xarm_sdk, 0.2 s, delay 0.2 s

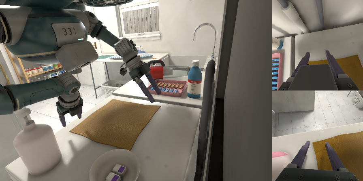R 83 -66 911, -51 21 -83, 30 95 5, 56. L 384 127 977, 49 8 -87, -3 -99 -11, 56. Camera 600 -380 1238, -47 79 -39, 87 48 -10
right.set_servo_cartesian([82.7, -66.5, 910.7, 176.3, -33.4, 164.5])
right.set_gripper_position(595)
left.set_servo_cartesian([383.8, 126.8, 977.1, -172.8, -29.1, -5.4])
left.set_gripper_position(596)

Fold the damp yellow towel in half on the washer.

right.set_servo_cartesian([82.5, -66.4, 910.6, 176.2, -33.4, 164.5])
left.set_servo_cartesian([360.4, 33.4, 943.4, -174.0, -20.1, -13.9])
